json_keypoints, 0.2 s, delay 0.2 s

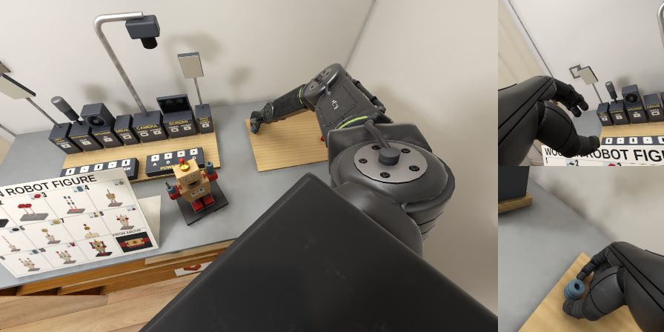R 552 -498 858, 9 19 -98, 91 -41 0, 18, tips 13 18 105, 13 61 106, 5 36 62, -8 34 56, -18 33 50. L 581 200 1214, 38 -34 -86, -92 0 -40, 35, tips 13 -15 104, 20 -63 105, 5 -63 106, -8 -33 55, -18 -33 50. Base. Head -43 57. Camera 105 -48 1530, 39 -37 -84, -68 -73 0
{"right": {"points": [541.7, -520.6, 975.1, 534.9, -489.7, 857.8, 570.0, -505.6, 857.9], "thumb": [12.7, 17.6, 104.7], "index": [12.9, 60.8, 105.6], "middle": [4.8, 36.5, 62.4], "ring": [-8.3, 33.9, 55.5], "little": [-17.8, 32.8, 49.8]}, "left": {"points": [535.9, 241.0, 1317.1, 555.8, 200.0, 1202.6, 606.5, 200.0, 1224.8], "thumb": [12.6, -14.9, 104.2], "index": [20.4, -62.8, 105.1], "middle": [5.4, -62.8, 105.5], "ring": [-8.4, -33.3, 54.8], "little": [-18.0, -32.7, 49.8]}, "base": [0.0, 0.0, 0.000], "head": [-0.753, 1.000]}

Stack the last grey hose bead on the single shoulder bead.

{"right": {"points": [541.6, -520.8, 975.2, 543.3, -493.7, 857.9, 561.5, -501.9, 858.0], "thumb": [12.8, 27.1, 104.8], "index": [13.0, 50.3, 105.7], "middle": [4.7, 36.5, 62.6], "ring": [-8.3, 33.9, 55.6], "little": [-17.5, 32.9, 49.7]}, "left": {"points": [536.0, 240.9, 1317.0, 555.7, 200.0, 1202.5, 606.7, 200.0, 1224.9], "thumb": [12.8, -14.5, 104.2], "index": [20.4, -62.7, 105.0], "middle": [5.4, -62.7, 105.5], "ring": [-8.5, -33.3, 54.9], "little": [-17.8, -32.7, 49.8]}}
